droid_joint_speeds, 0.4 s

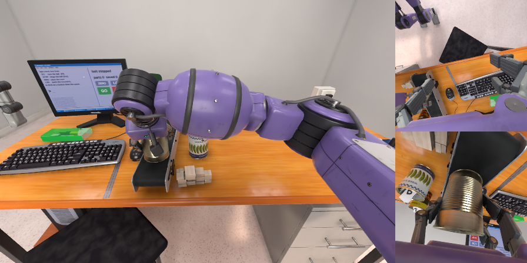R joints 124 39 -65 103 -128 92 -104, 681 129 900, 63 12 -76, -19 98 0, 84. L joints 142 106 -72 101 -69 115 -148, 510 388 1038, 0 0 -100, 0 100 0, 128. Torso joints 227. Camera 249 -2 1174, 86 -2 -51, -2 -100 0

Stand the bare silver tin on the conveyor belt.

[0.00, 0.00, 0.00, 0.00, 0.00, 0.00, 0.00, 0.16, 0.00, 0.00, 0.00, 0.00, 0.00, 0.00, 0.00, 0.00, 0.000]
